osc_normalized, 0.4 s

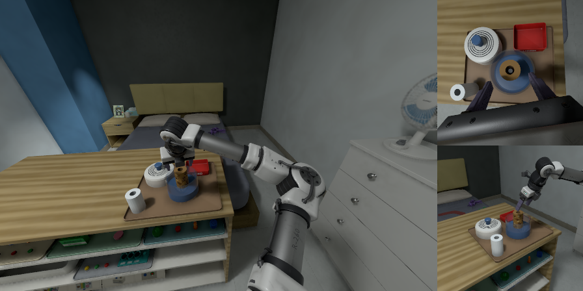R 695 260 187, 40 24 -88, 51 -86 0, 76. Camera 259 17 555, 85 16 -50, 18 -98 0

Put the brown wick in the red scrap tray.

[0.022, 0.017, -0.059, 0.000, 0.000, 0.000, -0.39]
